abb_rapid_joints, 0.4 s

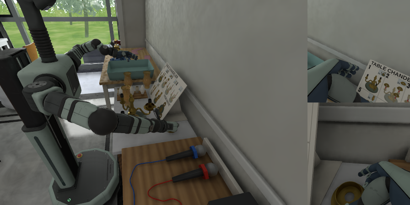R joints 90 42 53 84 -2 12 -17, 639 -158 42, 21 69 -69, 95 -30 -1, 49, tips 13 -2 104, 13 81 106, 5 37 62, -9 34 55. L joints 118 97 86 142 50 30 16, 468 296 317, 67 -62 -40, -69 -73 -2, 81, tips 13 10 103, 18 -89 104, 3 -89 105, -11 -90 102. Torso joints 664. Base. Camera 386 -788 648, 18 81 -55, 98 -21 1
T_ROB_R: MoveAbsJ [90.2,41.8,52.7,84.2,-1.7,12.0,-16.7], vmax, fine, tool0;
T_ROB_R: g_MoveTo 48.8;
T_ROB_R: Set_thumb [12.8,-2.5,104.4];
T_ROB_R: Set_index [13.0,81.1,105.6];
T_ROB_R: Set_middle [5.0,36.8,62.2];
T_ROB_R: Set_ring [-8.6,33.9,55.3];
T_ROB_L: MoveAbsJ [118.2,96.9,85.8,142.5,50.3,29.5,16.1], vmax, fine, tool0;
T_ROB_L: g_MoveTo 80.6;
T_ROB_L: Set_thumb [12.6,10.3,103.3];
T_ROB_L: Set_index [17.8,-89.0,104.3];
T_ROB_L: Set_middle [3.4,-89.5,105.3];
T_ROB_L: Set_ring [-10.6,-90.1,102.1];
Set_torso [663.6];
Set_base [0.0,0.0,0.0];

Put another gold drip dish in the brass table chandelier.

T_ROB_R: MoveAbsJ [86.4,38.6,52.4,80.1,-4.5,12.3,-16.7], vmax, fine, tool0;
T_ROB_R: g_MoveTo 48.7;
T_ROB_R: Set_thumb [12.5,-3.2,104.4];
T_ROB_R: Set_index [13.1,81.0,105.6];
T_ROB_R: Set_middle [5.0,36.8,61.5];
T_ROB_R: Set_ring [-8.7,34.2,54.5];
T_ROB_L: MoveAbsJ [118.3,97.0,85.8,142.5,50.3,29.5,16.1], vmax, fine, tool0;
Set_base [0.0,0.1,0.0];
